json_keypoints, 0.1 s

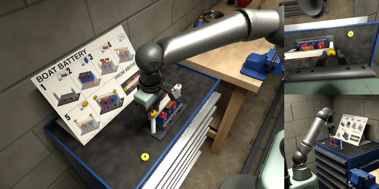R 525 290 1090, 0 0 -100, 1 100 0, 35. Camera 269 608 1603, 47 -51 -72, -78 -63 -7
{"arm": {"points": [524.2, 290.4, 1209.6, 524.3, 263.0, 1089.6, 524.9, 317.8, 1089.6]}}

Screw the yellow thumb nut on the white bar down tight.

{"arm": {"points": [524.1, 290.5, 1209.7, 524.4, 280.5, 1089.7, 524.6, 300.5, 1089.7]}}
